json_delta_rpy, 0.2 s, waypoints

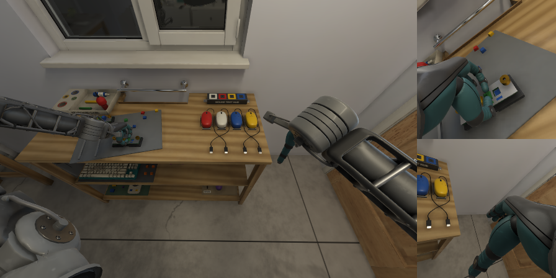R 578 41 236, 0 0 -100, 100 0 0, 96, tips 15 -12 123, 21 106 124, 4 106 125, -13 107 122. L 303 639 27, -1 -2 -100, -76 -65 2, 4, tips 19 -33 106, 22 -58 108, 7 -45 63, -10 -43 56. Camera 216 50 625, 46 40 -79, 66 -76 0

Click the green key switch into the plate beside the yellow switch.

{"right": {"position": {"x": 0.1, "y": -1.6, "z": 0.4}, "rotation": {"roll": -0.1, "pitch": 0.0, "yaw": 0.0}}, "left": {"position": {"x": -0.8, "y": -2.2, "z": -4.0}, "rotation": {"roll": -0.3, "pitch": 0.3, "yaw": -0.5}, "grip": 0.00, "thumb": {"thumb_x": 0.0, "thumb_y": -12.0, "thumb_z": -6.0}, "index": {"index_x": -0.8, "index_y": 13.5, "index_z": -7.6}, "middle": {"middle_x": 0.0, "middle_y": 0.0, "middle_z": -0.1}, "ring": {"ring_x": 0.0, "ring_y": 0.0, "ring_z": -0.1}}}
